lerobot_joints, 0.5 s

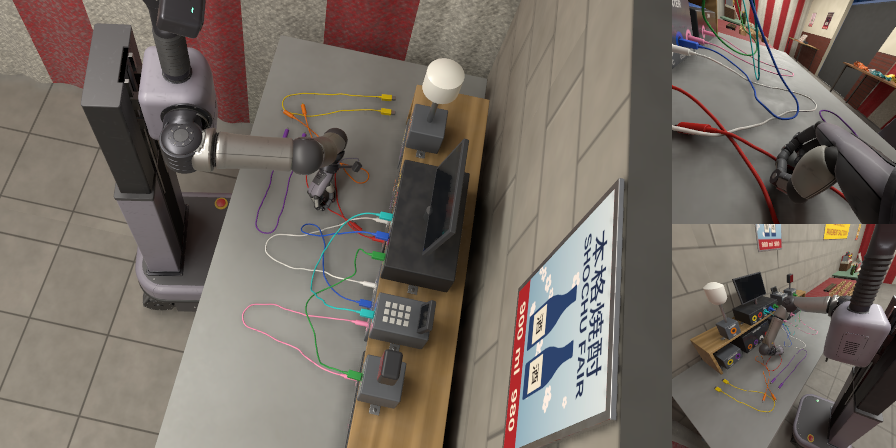R joints 90 4 40 81 100 87 43, 426 -120 -1, 31 -38 -87, -78 -63 0, 0, tips 14 34 90, 16 41 91, 6 38 53, -9 36 47. Torso joints 791. Base. Camera 318 -1008 1816, 7 42 -91, 100 -1 7
{"j1.pos": 90.2, "j2.pos": 4.2, "j3.pos": 40.3, "j4.pos": 80.8, "j5.pos": 100.4, "j6.pos": 87.0, "j7.pos": 42.9, "grip.pos": 0, "thumb_x.pos": 13.9, "thumb_y.pos": 34.1, "thumb_z.pos": 89.7, "index_x.pos": 16.5, "index_y.pos": 40.9, "index_z.pos": 90.6, "middle_x.pos": 5.5, "middle_y.pos": 38.0, "middle_z.pos": 52.9, "ring_x.pos": -8.7, "ring_y.pos": 36.5, "ring_z.pos": 47.2, "t1.pos": 790.8, "forward.pos": 0.0, "left.pos": 0.0, "turn_left.pos": 0.0}

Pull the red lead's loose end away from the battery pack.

{"j1.pos": 92.2, "j2.pos": 0.8, "j3.pos": 39.1, "j4.pos": 98.5, "j5.pos": 94.5, "j6.pos": 84.1, "j7.pos": 53.2, "grip.pos": 0, "thumb_x.pos": 17.2, "thumb_y.pos": 49.2, "thumb_z.pos": 80.1, "index_x.pos": 19.4, "index_y.pos": 27.6, "index_z.pos": 80.0, "middle_x.pos": 5.5, "middle_y.pos": 38.0, "middle_z.pos": 52.7, "ring_x.pos": -8.6, "ring_y.pos": 36.5, "ring_z.pos": 47.1, "t1.pos": 790.5, "forward.pos": -0.1, "left.pos": -0.1, "turn_left.pos": 0.0}
